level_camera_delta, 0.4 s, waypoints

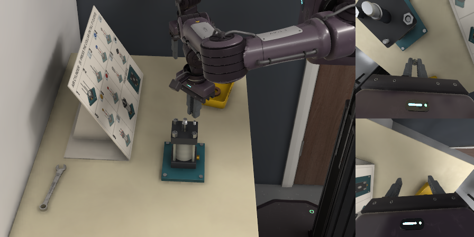R 47 1060 1589, 0 100 0, 92 0 38, 70. L 64 1038 1249, 0 100 0, -70 -1 71, 12. Base. Camera 1995, 1 65 76, 100 -2 0

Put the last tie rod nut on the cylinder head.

R500500499500500500500 L500450460500399500488 B500500500
